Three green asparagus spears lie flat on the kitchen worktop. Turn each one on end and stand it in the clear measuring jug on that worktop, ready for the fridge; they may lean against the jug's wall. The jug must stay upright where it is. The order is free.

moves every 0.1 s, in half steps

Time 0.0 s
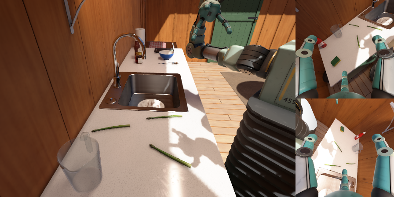C532 R563526429480546414403481512142t500418647i571541647m429541647e573566496 L578544305421547538538489592142t500582647i571459647m429459647e656563240

R504498500 L504498500
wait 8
R502500500t500501500i499500500m501500500
R490514497506502498500t500509500i492496500m508496500
R473536492514504495500t500512500i490494500m510494500
R453562486525508490500t500511500i491494500m509494500
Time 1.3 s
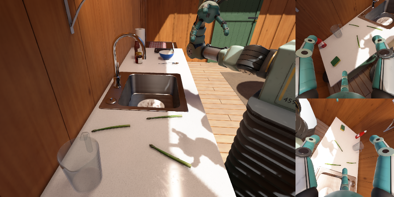C532 R561529429480549415402482513131t500426647i564537647m436537647e574567496 L579544305421547538538489592142t500582647i571459647m429459647e656563240

R438582481531510488500t500508499i491495499m509495499
R430592477535512487500t500506500i491495500m509495500
R428596479535512487500t500505500i491495500m509495500e508488503
R430596479537512487500t500506500i490494500m510494500e494484500
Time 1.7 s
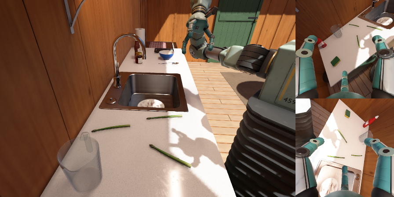C532 R548545426480567429402487516108t500435647i553531647m447531647e578566498 L578544305421547538538489592142t500582647i571459647m429459647e656563240

R430598479537512485500t500507500i490494500m510494500
R430598479537512485500t500508500i490494500m510494500
R430600479537512487500t500508500i490494498m510494498
R432600479537512487500t500508500i490494494m510494494
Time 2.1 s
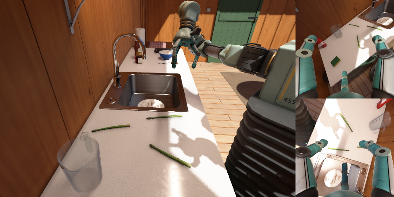C532 R535564422483583447402493520084t500445647i541524646m459524646e575561497 L578544305421547538538489592142t500582647i571459647m429459647e656563240

R434600479535512487500t500508500i490494490m510494490e444470476
R434600479535512487500t500508500i489494488m511494488
R434602479535512487500t500512494i490494491m510494491
R436604479537512487500t500512490i491495495m509495495
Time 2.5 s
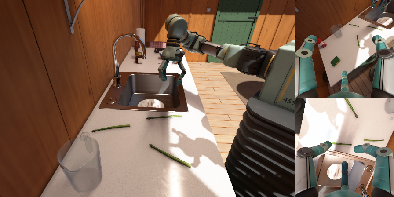C532 R522584420489594468403497526055t500456646i527516634m473516634e564556492 L578544305421547538538489592142t500582647i571459647m429459647e655563240

R440606481537512487500t500512488i497498498m503498498
R444610480537512487500t500512491i497498500m503498500
R453608484535512487500t500509495
R467592487529510490500t500507498
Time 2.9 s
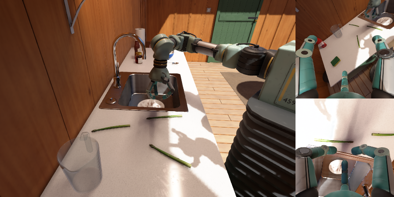C532 R512605417497600491405500533037t500472633i523513633m477513633e549554482 L578544305421547538538489592142t500582647i571459647m429459647e655563240

R481570493522508494500t500499502i493496496m507496496
R494538496512504497500t500493502i499500500m501500500
Rt500501499
Rt500504498i503502502m497502502
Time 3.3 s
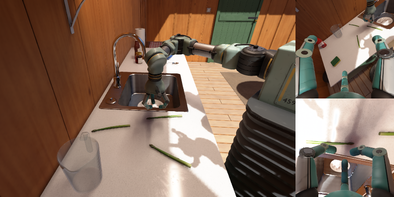C532 R509614416500600501407500536035t500469634i520512632m480512632e543555477 L578544305421547538538489592142t500582647i571459647m429459647e655563240

hold
hold
hold
hold
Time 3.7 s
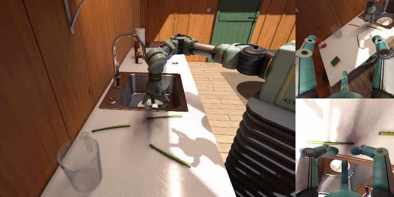C532 R509614416500600501407500536034t500475632i521513633m479513633e543555477 L578544305421547538538489592142t500582647i571459647m429459647e655563240

hold
R504494500
hold
R504494500
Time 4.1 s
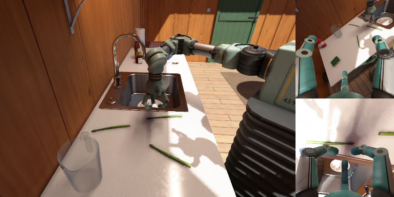C532 R509614416500600501407500536034t500475632i521513633m479513633e543555477 L578544305421547538538489592142t500582647i571459647m429459647e655563240

hold
hold
R502524500t500502500i498499500m501499500
R500550500t500503499i497498498m503498498
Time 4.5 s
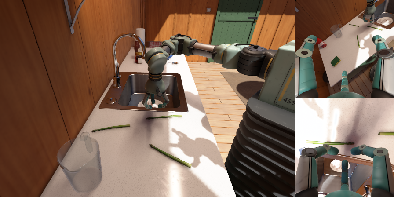C532 R509614416500600501407499536034t500475632i521513633m479513633e543555477 L578544305421547538538489592142t500582647i571459647m429459647e655563240

R500576502t500502500i499499500m501499500
R498580502t500503499i496498498m504498498
R500570502t500499501i501500501m499500501
R502554500t500500501i501500501m500500501
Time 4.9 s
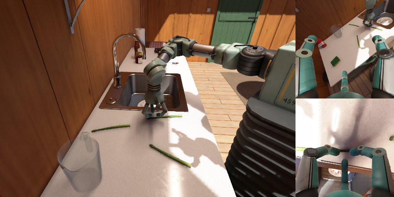C532 R508629416500600501407500536027t500478632i518511632m481511632e542557476 L578544305421547538538489592142t500582647i571459647m429459647e655563240

R504534502m499501501
R504520500
R504510500
hold
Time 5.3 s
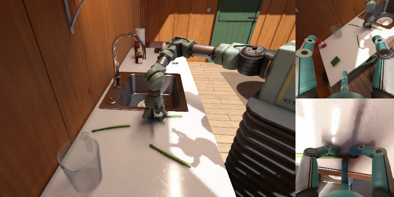C532 R508635416500600501407500536029t500477633i520511633m480512633e542558475 L579544305421547538538489592142t500582647i571459647m429459647e655563240

R502498500
hold
hold
R502498500t500506500i495498500m504497500
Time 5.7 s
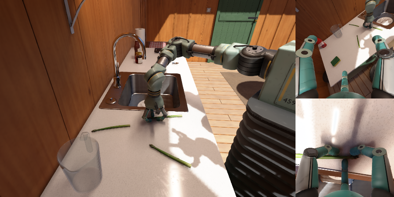C532 R508635416500600501407500536029t500477633i520511633m480512633e542558475 L578544305421547538538489592142t500582647i571459647m429459647e655563240

hold
Ri495498500m504497500
Rt500504500i495497500m504498500
Rt500503500i496497500m504498500
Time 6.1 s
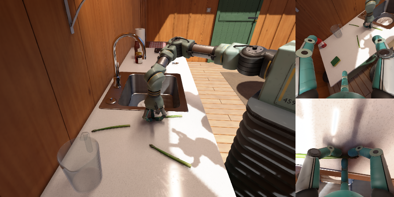C532 R508635416500600501407500536019t500483633i515509633m484509633e542558475 L578544305421547538538489592142t500582647i571459647m429459647e655563240

Rt500504500i496497500m505498500
Rt500504500i496497500m501500500
Rt500505500i495498500
Rt500505499i495498499m500500499
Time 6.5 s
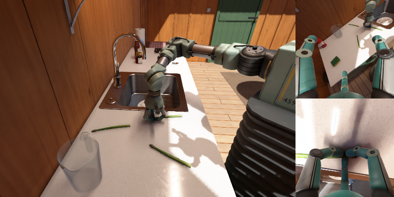C532 R508635416500600501407500536011t500488633i511505633m486509633e542558475 L579544305421547538538489592142t500582647i571459647m429459647e655563240

Rt500505499i495498499
Rt500505499i495498499
R502498502t500505500i495498500m501499499
R502492502t500501500i499500500
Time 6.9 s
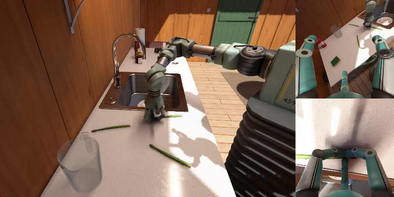C532 R508635416500600501407499536007t500492633i507504633m485509633e542558475 L579544305421547538538489592142t500582647i571459647m429459647e655563240

R502482502t500502498i497499497m505497497
R504474500t500503496i495498495m506496496
R504464500t500503497
R504456500t500503498i496498497m504497498
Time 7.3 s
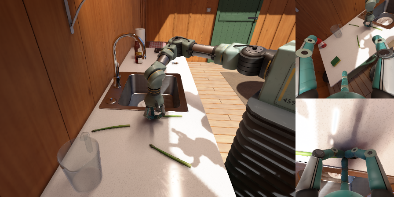C532 R508631416500600501407500536005t500492633i507504632m486508632e542557476 L578544305421547538538489592142t500582647i571459647m429459647e655563240

R502450500i496498498
R502444500
R502442500
R502458500
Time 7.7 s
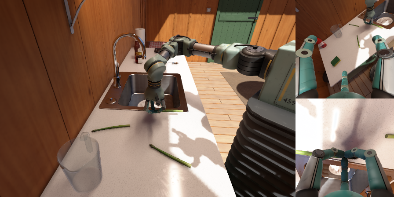C532 R508622416500600501407499536005t500492633i506503633m485508633e543556477 L579544305421547538538489592142t500582647i571459647m429459647e655563240

R504478500
hold
hold
hold
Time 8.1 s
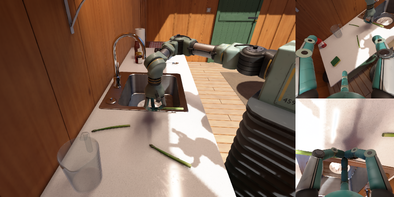C532 R508620416500600501407500536005t500492633i506503633m485508633e543555477 L578544305421547538538489592142t500582647i571459647m429459647e655563240

R500472496498498506500
R497446492495496512500
R488416479491492519500
R477400466490490523500
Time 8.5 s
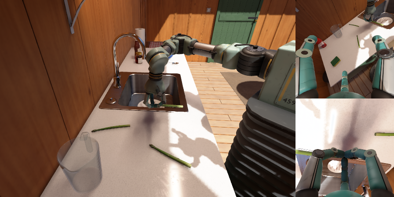C532 R507612415494600499406494534005t500492633i506503633m485508633e544554478 L578544305421547538538489592142t500582647i571459647m429459647e655563240

R464396449490488527500
R457400437490488529500
R450410428488488529500
R446416424488488529500
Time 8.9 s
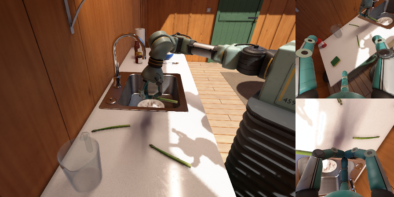C532 R499594404477597491406480527005t500492633i506503633m485508633e539553473 L578544305421547538538489592142t500582647i571459647m429459647e655563240

R442422420488488529500
R442424418488488529500
R441430416488488529500
R439434414488488529500
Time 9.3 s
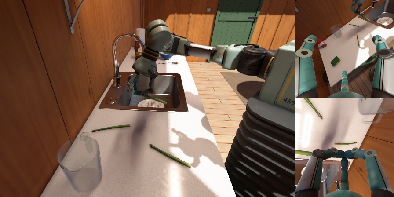C532 R488582391463591483408467523005t500492633i506503633m485508633e531552462 L578544305421547538538489592142t500582647i571459647m429459647e655563240

R437438413488488529500
R435440411488488529500m505498498e465490433
R435444409488488529500i496498497e469492436
R435446409488488529500t500504497i495498496m506497497
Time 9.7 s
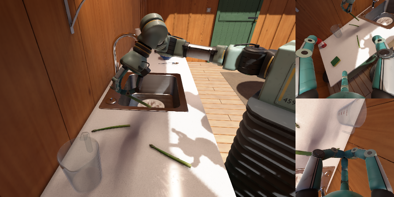C532 R474570373448581472415451518005t500492633i506503633m486508633e525550451 L578544305421547538538489592142t500582647i571459647m429459647e655562240

R435452409488488529500
R435452409486488531500
R433456407486488531500
R431458407486488529500
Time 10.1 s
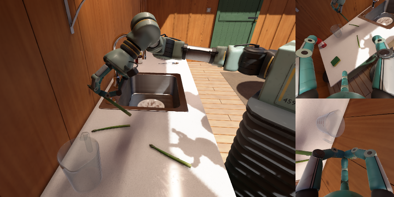C532 R462562358438570463422439516005t500492633i506503632m486508633e520550438 L578544305421547538538489592142t500582647i571459647m429459647e655563240

R430462405488488529500
R430466405488488529500
R428474403488488531500
R431482407488488529500
